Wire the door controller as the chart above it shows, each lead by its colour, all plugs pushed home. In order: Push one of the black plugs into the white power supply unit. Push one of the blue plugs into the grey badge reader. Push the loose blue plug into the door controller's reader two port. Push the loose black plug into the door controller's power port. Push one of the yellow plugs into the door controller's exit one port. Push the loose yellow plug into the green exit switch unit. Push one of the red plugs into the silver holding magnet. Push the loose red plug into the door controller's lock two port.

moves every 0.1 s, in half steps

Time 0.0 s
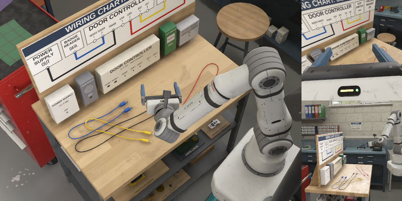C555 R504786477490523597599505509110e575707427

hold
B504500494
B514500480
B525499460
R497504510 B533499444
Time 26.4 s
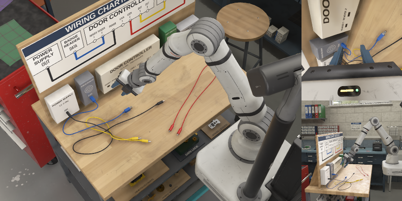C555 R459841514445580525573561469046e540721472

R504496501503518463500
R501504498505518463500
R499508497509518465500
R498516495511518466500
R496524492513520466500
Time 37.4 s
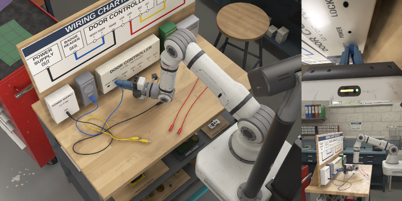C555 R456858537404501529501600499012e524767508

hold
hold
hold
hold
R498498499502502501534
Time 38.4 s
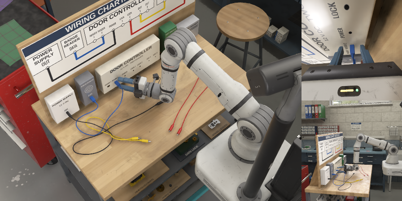C555 R458858538405500530500600499046e524767509

R527492502493502485500
R526482493486504474500
R527472485483506466500
R530470481481508465500
R533468480482508463500
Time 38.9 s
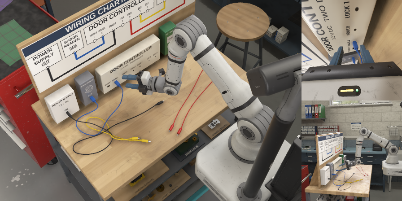C555 R466853535409527533524596486046e531749503

R537466480482508463500
R541464481482508463500
R544466486483508466500
R543470495483508466500
R540474500484510464500
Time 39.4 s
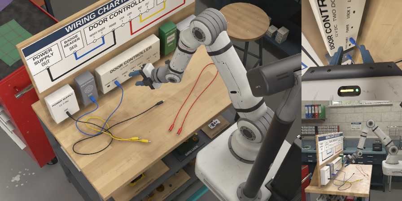C555 R476845532425558532550581469046e544727489

R538476506486512463500
R536480511488514463500
R532484516490516464500
R528488517492516463500
R519492511494518464500
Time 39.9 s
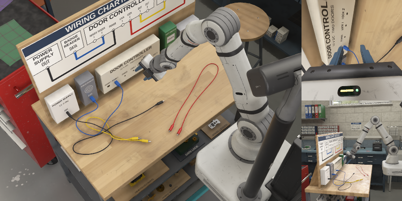C555 R485840535452581534568559455046e552718480

R514496509496520464500
R509504505498522465500
R507510503501522464500
R509516499503522465500
R508522495504520465500
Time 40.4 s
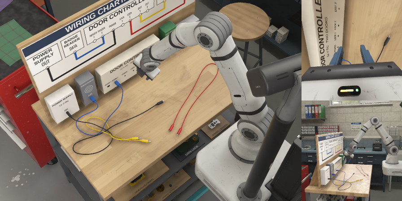C555 R487842535486591539572537441046e546720477

R511530489506520466500
R512534485506522466500
R518540481508522467500
R521544478508522467500
R525546473508520467500
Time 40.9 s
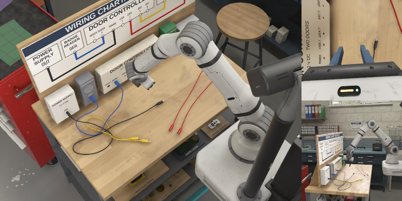C555 R491852531521587544568520430046e532729476

R526546471508522467500
R530548471508522467500
R533548470506522466500
R536546471506520466500
R540542472508522467500
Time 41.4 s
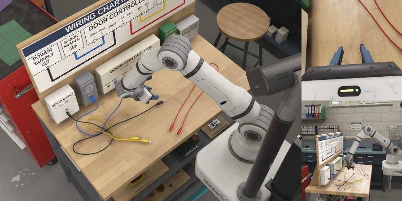C555 R500864524553573543557506418046e517744477

R541538475508522467500
R539532481507520469500
R526520488505512481500
hold
hold
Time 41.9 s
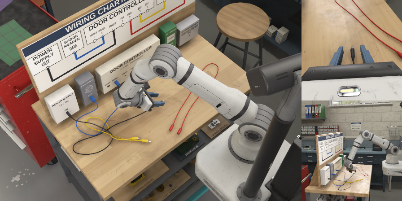C555 R506869520570560539548501412046e510756478

hold
R501506498500500500480
R501514496500498500500
R501522498
R500524500
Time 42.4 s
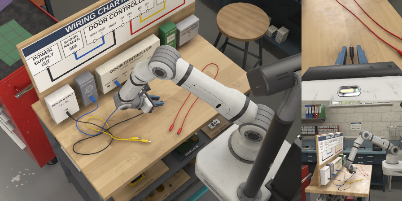C555 R506873520569560539549501413026e509757478

R500518500
R500510500
R500504500
hold
R500500500500500500474
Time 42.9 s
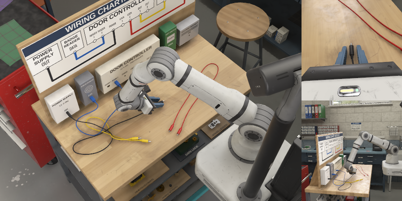C555 R506875520569560539549501413026e508760478

hold
hold
hold
hold
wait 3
R500490500
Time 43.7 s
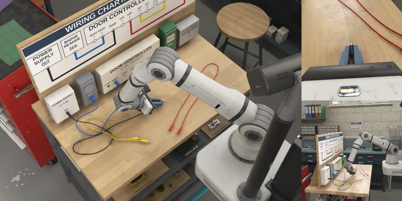C555 R506875520569560539549501413011e508760478

R500482500500498500500
R495476502500490500500
R489474507500478500500
R481474510500468500500
R478474513502462501500
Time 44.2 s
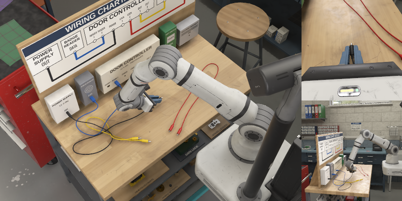C555 R504869521563560548560501420011e510754475

R475472516502460501500
R475472516502460501500
R474472518502460501500
R476474519504460501500
R473474520503460503500
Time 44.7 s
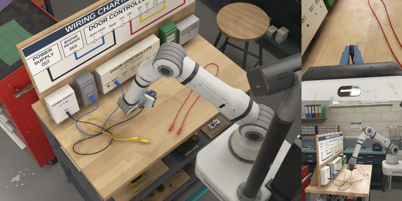C555 R497862526542560568584502446011e513746471

R473474520501460503500
R471474519501460503500
R471476519501460503500
R469478520503460503500
R469480520503460503500
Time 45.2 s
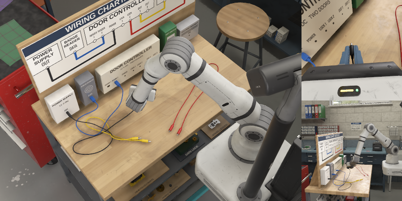C555 R490856531514559579598505479011e519739470

R469484520501460503500
R468486518501460503500
R466490517501460503500
R466494517500460500500
R465500519500460500500
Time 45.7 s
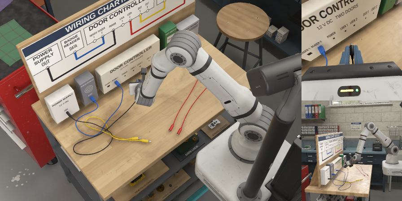C555 R481853535485558580599506514011e524735473

R465502519500460500500
R466504517501460498500
R466506517500458496500
R468512518500460496500
R472514517500464494500
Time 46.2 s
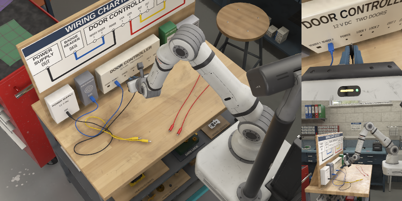C555 R472855540459559570588504548011e527735481

R478514513502470494500
R484512509502476494500
R492506505501486498500
hold
R498500499
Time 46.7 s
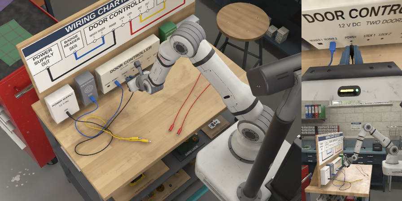C555 R469857542450560562578500562011e528737485

hold
hold
R499500502
R496500505
R495500507
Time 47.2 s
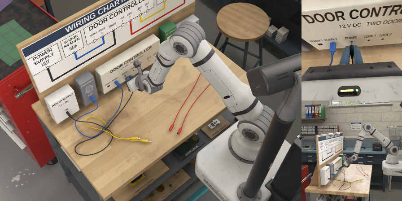C555 R468858543450560562578501562011e528738486

R493498508
R492498510
R492498510
R489500511
R489500511
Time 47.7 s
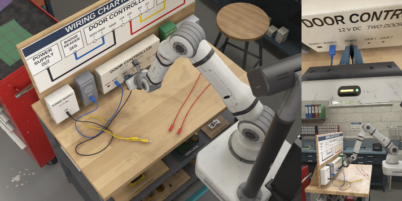C555 R467857545450560562578500562011e528738486

R488500515
R485500516
R485500518
R485500518
R482500521
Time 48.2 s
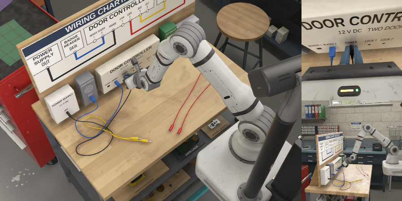C555 R466857546451561562578500562011e527739487

R497502503500500500500
R497500503502500501500
hold
hold
R497500503
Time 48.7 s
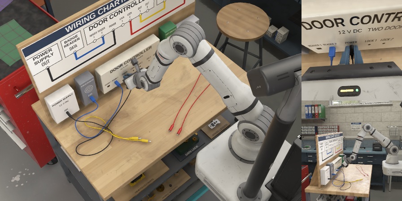C555 R466857546451561562578500562011e527739487

hold
R497500503501500503535
R497498501
hold
R501496498502498501500
R503492497
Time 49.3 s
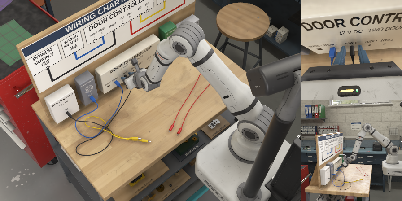C555 R466857546450560562578500563036e527739487

R507482494
R507476492500502500500
R512476490499510502500
R515482489499518504500
R518488487499526504500
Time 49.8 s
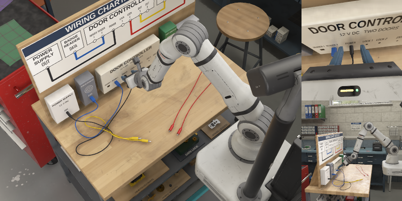C555 R468852544453560565582502558046e530735483

R521490484498530506500
R524494481500536504500
R526498478500538504500
R522502474501540503500
R521502472501540503500
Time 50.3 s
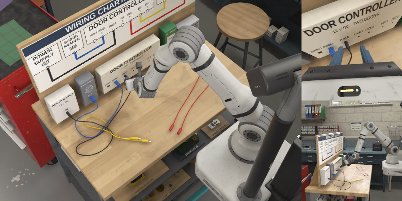C555 R474851539472558576595506530046e526734476

R520502465499542502500
R517502461500542500500
R514504458500540500500
R515506454500540500500
R514506452500540500500
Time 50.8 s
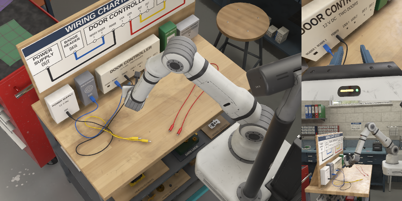C555 R479852529500558581600507495046e519737467

R511508448499540497500
R508510445499540497500
R506510445498542499500
R505510442498542499500
R503512441498540499500
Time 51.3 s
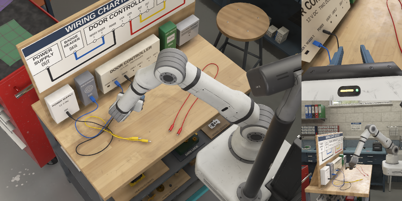C555 R481854515529559575591506460046e513743460

R501514441498540499500
R501512441498540499500
R499514440496540499500
R499514440496540499500
R496516441498540499500
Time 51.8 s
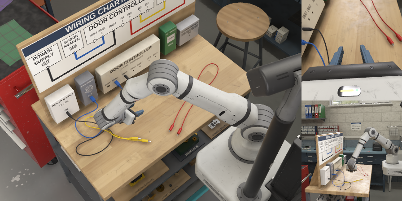C555 R480858499554560559572504430046e506751456

R496518441498540499500
R496518443498540499500
R496518447498540499500
R495520451498540499500
R494520453498542499500
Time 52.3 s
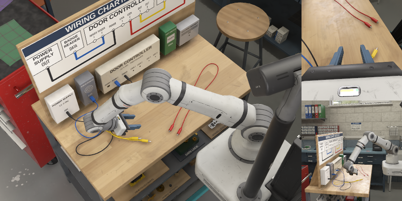C555 R479863485571561536543502410046e501761455

R495520457498542499500
R495520462497540501500
R496520466497538501500
R496518471498536499500
R498516478498532499500
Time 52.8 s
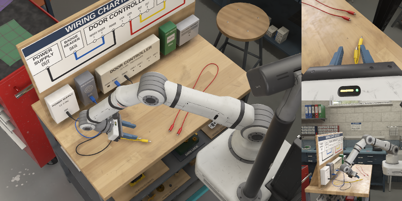C555 R478868475579561508510501400046e498770459

R496512483498526499500
hold
R499502497500506500500
R500500500
hold
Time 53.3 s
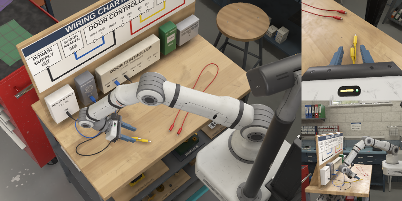C555 R477869473580561498497500400046e497772461

R500500500500500500475
R501502503
R503506503
R502508505
R500508504
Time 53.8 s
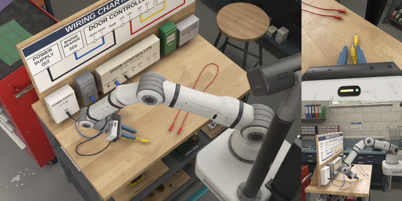C555 R477870474580561498497500400021e497773461

R501504503
hold
hold
hold
R500500500500498500500
R500502500500496500500
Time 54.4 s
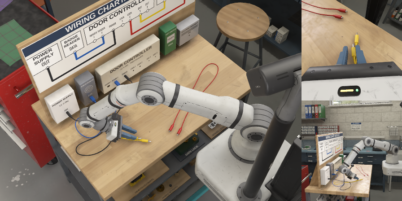C555 R477871474580561498498500400021e497773461

R501508498
R502514501
R502514501
R500508500
hold
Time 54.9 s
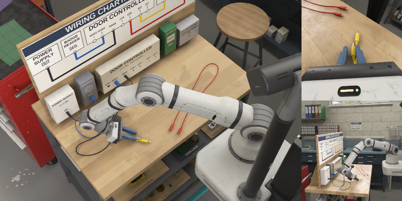C555 R477874474580560499499500400021e497775461

R500500500
R500500500500500500480
hold
R500500500
hold
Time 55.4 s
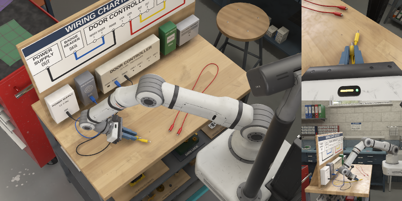C555 R477874474580560499499500400012e496775461

hold
hold
hold
hold
R500492500
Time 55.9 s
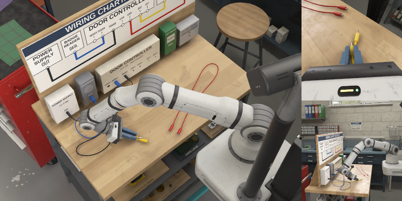C555 R477874474580560499499500400011e496775461

R499482502499496502500
R498472512498484506500
R496468522496472509500
R497466535496464511500
R501464548495462513500
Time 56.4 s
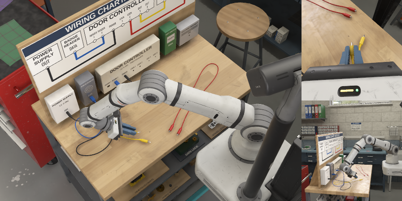C555 R477867478575565511516498401011e499766460

R508462559493462512500
R513460569493462512500
R516460577495462513500
R520460582495462513500
R525460586495462513500
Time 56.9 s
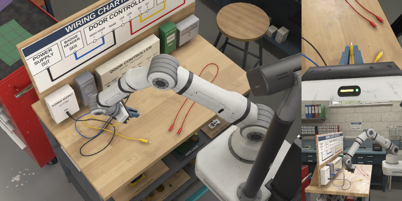C555 R480858496560574530548497412011e509749463

R530460590495462513500
R535458594495462513500
R538458593493462512500
R540458594493462512500
R542460593493462512500
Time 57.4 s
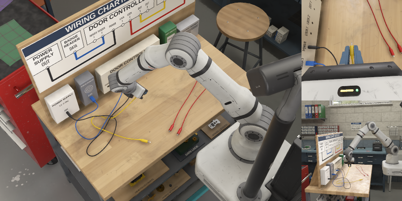C555 R489848520539582542574499433011e525733471

R547460592494464515500
R548460588494464515500
R550460583494464515500
R550462577494462515500
R552466573495462513500
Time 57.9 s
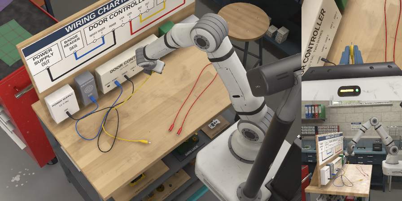C555 R502838542513588546592507461011e546720477

R552472566497462514500
R548480561497464514500
R542490552499464515500
R539500544503462514500
R534514534507462515500
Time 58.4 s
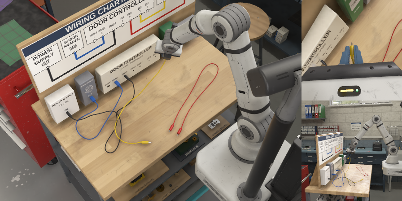C555 R513834557486588545598519493011e561715481

R526524527510464514500
R518534520511464515500
R503544510514466514500
R490550505519466513500
R471550504524468511500
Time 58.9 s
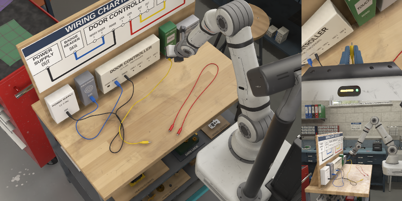C555 R516843561462580546592529526011e563719491

R458552504524470509500
R445550505527472508500
R440546507531474507500
R440534512532476506500
R446524512530478505500
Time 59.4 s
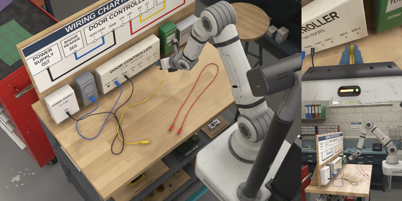C555 R503855563445565553581525554011e553732503

R467512507520484503500
R489504502
hold
hold
hold
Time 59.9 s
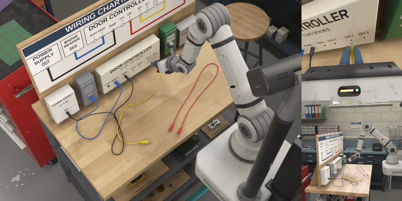C555 R498857564440559554576521561011e550736506

R497500503
R494498504
R493498508
R493500508
R493500508
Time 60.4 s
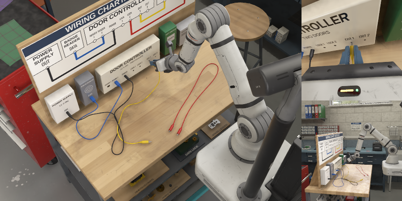C555 R497857566440559554576521561011e550736506

R492498510
R491498512
R491500514
R491500512
R491498512
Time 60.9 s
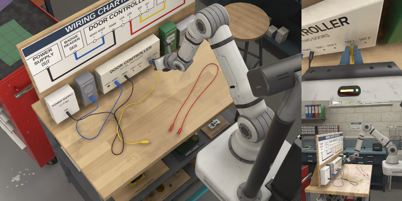C555 R496857567441560554576521561010e550737506

R488498515
R485498518
R484498520
R499500502500500500500
R499500502501500503500
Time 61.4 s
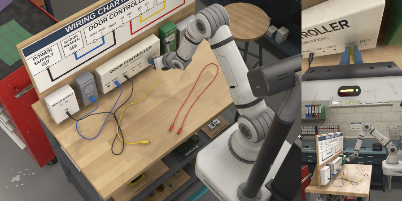C555 R495857568441561553576521561010e549737506

hold
hold
hold
hold
R497500501502502501536
hold
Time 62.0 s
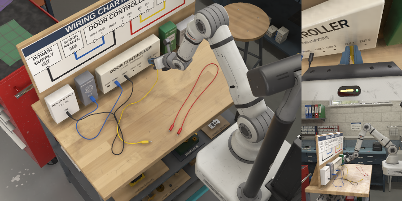C555 R495857568440560554576521561012e549737507

R500498500
R503496497
R506492496
R508484496
R512476496498500499500
